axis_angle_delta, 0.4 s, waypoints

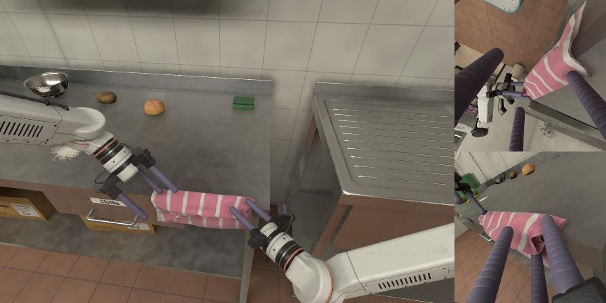R 519 28 879, 70 71 -11, 69 -62 38, 46. L 498 246 920, -14 -64 -76, 79 39 -47, 99. Camera 136 12 1418, 75 11 -65, 14 -99 0

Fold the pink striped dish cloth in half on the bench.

right position: 0.3 -0.2 0.4; rotation: 0.62 0.78 -0.08 16.5; gripper: 3.9
left position: -0.1 0.0 -0.4; rotation: -0.21 0.98 -0.08 0.9; gripper: 10.0
